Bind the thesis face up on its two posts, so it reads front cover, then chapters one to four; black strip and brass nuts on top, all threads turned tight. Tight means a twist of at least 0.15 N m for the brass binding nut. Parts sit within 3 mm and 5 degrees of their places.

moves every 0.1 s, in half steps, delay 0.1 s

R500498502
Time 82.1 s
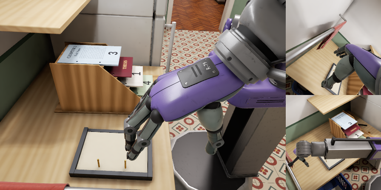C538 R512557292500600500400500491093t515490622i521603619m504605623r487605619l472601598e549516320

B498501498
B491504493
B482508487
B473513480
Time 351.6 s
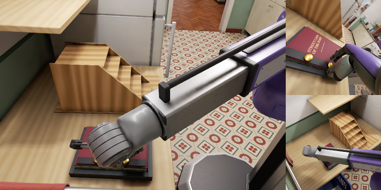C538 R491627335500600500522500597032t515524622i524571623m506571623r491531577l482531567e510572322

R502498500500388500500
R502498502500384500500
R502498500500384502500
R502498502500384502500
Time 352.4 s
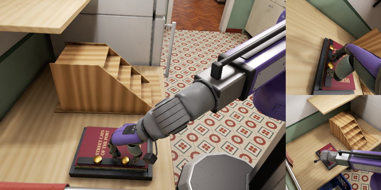C538 R492627335501600501403501526032t515524622i524571623m506571623r491532578l482532570e540571345

R500498502496396502500
R500498502496400502500
R500498502498398502500
R498498502498394500500
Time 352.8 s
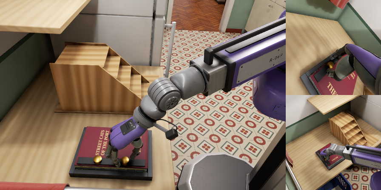C538 R492627335501600501410501456032t515524622i524571623m506571623r491532578l482532570e537571361

R498498502498390500500
R500498502496388498500
R500496502496384498500
R500496500498382498500
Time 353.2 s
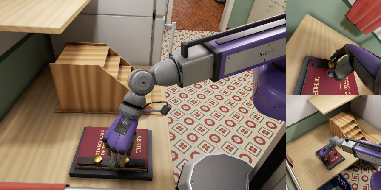C538 R492628335499600502464501407032t515524622i524571623m506571623r491532578l482532570e522572369

R500498500498382498500
R500498502500384498500
R500498502500384498500
R500496502500384498500
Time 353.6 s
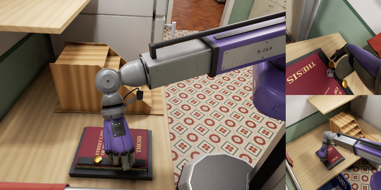C538 R492628335499600500543501409032t515524622i524571623m506571623r491532578l482532570e501572366

R502496500500392496500t500503500i500498500m500497500
R500496500502408496500t500505500i500496500m500495500
R502496500502434498500
R502496502502466498500t500504500i500496500m500495500
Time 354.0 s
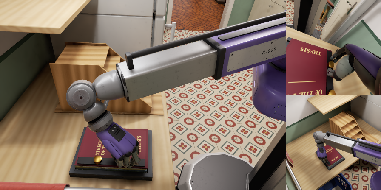C538 R492628335499600500592500461027t515527622i524569623m506569623r491532578l482532570e488573352

Rt500503500i500496500m500495500
Rt500503500i500496500m500495500
R500498500500508500500t500501500i500496500m500501500
R500500500500524500500t500499500i500496499m500501499
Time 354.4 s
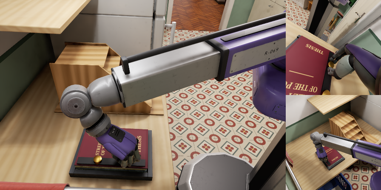C538 R492627335500600500597500475019t515530622i524564623m506564623r491532578l482532570e487573348

R500500502500548500500t500503499i500499500m500497499r500500499
R502500502500570502500t501510497i499496499m500493498r500499497l501500499
R502498500498584502500t501514495i498494498m499490497r500499496l502499496
R500498502498590500500t502515495i498492498r500499496
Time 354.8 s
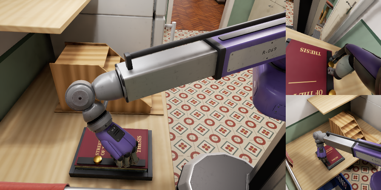C538 R492627335500600501585500448018t515531622i524564623m507564623r491531578l482532570e490573354

R500498500498592500500t503516495i498491498m499491497r500499496l502499496
R500498502500594502500t503516495m500491497r500499496l502500496
R502500502500594502500t502508498i499493499m500496499r500499496l501499496
R502504502498592502500t501502499i500498499r500499496
